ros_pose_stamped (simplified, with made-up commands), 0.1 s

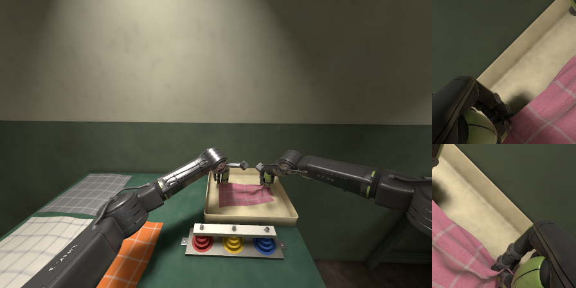R 642 -198 843, 1 2 -100, 98 21 1, 0, tips 10 43 120, 21 47 125, 4 58 123, -12 49 122, -28 49 109. L 642 -16 846, 0 -1 -100, -98 20 0, 0, tips 16 -50 120, 23 -58 127, 4 -53 125, -12 -48 122, -28 -50 109. Base. Camera 116 2 1306, 90 4 -44, 4 -100 0
right_pose: {position: {x: 0.6415, y: -0.1976, z: 0.8429}, orientation: {x: -0.630, y: -0.776, z: -0.011, w: 0.003}}
right_gripper: {position: 0.0000}
right_thumb: {thumb_x: 0.0103, thumb_y: 0.0426, thumb_z: 0.1202}
right_index: {index_x: 0.0212, index_y: 0.0475, index_z: 0.1247}
right_middle: {middle_x: 0.0042, middle_y: 0.0584, middle_z: 0.1234}
right_ring: {ring_x: -0.0124, ring_y: 0.0489, ring_z: 0.1220}
right_little: {little_x: -0.0276, little_y: 0.0489, little_z: 0.1094}
left_pose: {position: {x: 0.6421, y: -0.0156, z: 0.8463}, orientation: {x: 0.634, y: -0.773, z: 0.005, w: 0.005}}
left_gripper: {position: 0.0000}
left_thumb: {thumb_x: 0.0165, thumb_y: -0.0505, thumb_z: 0.1199}
left_index: {index_x: 0.0227, index_y: -0.0584, index_z: 0.1270}
left_middle: {middle_x: 0.0043, middle_y: -0.0532, middle_z: 0.1248}
left_ring: {ring_x: -0.0121, ring_y: -0.0476, ring_z: 0.1220}
left_little: {little_x: -0.0279, little_y: -0.0498, little_z: 0.1093}
base: {forward: 0.0000, left: 0.0000, turn_left: 0.000}

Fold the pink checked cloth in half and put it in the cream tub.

right_pose: {position: {x: 0.6547, y: -0.1980, z: 0.8374}, orientation: {x: -0.631, y: -0.776, z: -0.012, w: 0.001}}
right_thumb: {thumb_x: 0.0194, thumb_y: 0.0696, thumb_z: 0.1056}
right_index: {index_x: 0.0183, index_y: 0.0261, index_z: 0.1133}
right_middle: {middle_x: 0.0040, middle_y: 0.0527, middle_z: 0.1209}
right_ring: {ring_x: -0.0127, ring_y: 0.0477, ring_z: 0.1214}
right_little: {little_x: -0.0271, little_y: 0.0495, little_z: 0.1094}
left_pose: {position: {x: 0.6544, y: -0.0160, z: 0.8399}, orientation: {x: 0.634, y: -0.773, z: 0.006, w: 0.003}}
left_thumb: {thumb_x: 0.0199, thumb_y: -0.0751, thumb_z: 0.1047}
left_index: {index_x: 0.0189, index_y: -0.0306, index_z: 0.1139}
left_middle: {middle_x: 0.0049, middle_y: -0.0431, middle_z: 0.1201}
left_ring: {ring_x: -0.0121, ring_y: -0.0475, ring_z: 0.1220}
left_little: {little_x: -0.0277, little_y: -0.0505, little_z: 0.1093}
